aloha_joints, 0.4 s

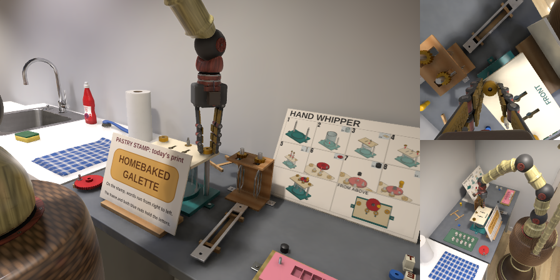R joints 11 7 33 96 0 44 114, 544 -98 177, 0 0 -100, -82 58 0, 28. Torso joints 339. Base. Camera -62 -515 448, 78 53 -33, 57 -82 3
[0.189, 0.124, 0.574, 1.680, 0.000, 0.764, 1.997, 0.22, 0.339, 0.000, 0.000, 0.000]

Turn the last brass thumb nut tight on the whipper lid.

[0.188, 0.125, 0.573, 1.679, -0.002, 0.766, 2.837, 0.31, 0.339, 0.000, 0.000, 0.000]
